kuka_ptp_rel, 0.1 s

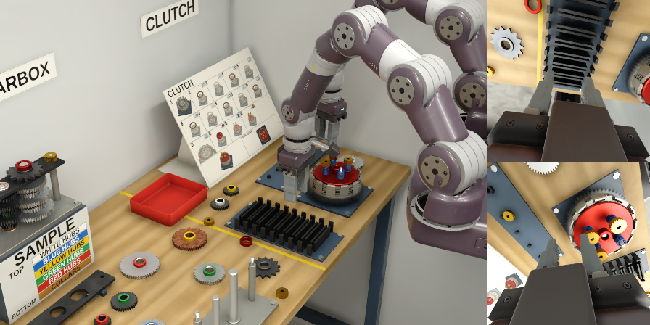R joints 11 28 32 92 0 29 105, 444 -265 142, -1 1 -100, -90 44 1, 36. L joints -25 38 18 96 0 28 17, 427 14 135, -1 0 -100, -14 -99 0, 45. Torso joints 852. Base. Camera -35 1343 1019, 36 -79 -50, -91 -41 0

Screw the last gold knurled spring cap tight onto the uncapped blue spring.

R: PTP_REL {A1 0.55, A2 1.50, A3 -0.65, A4 -1.72, A5 0.06, A6 1.00, A7 -4.69}
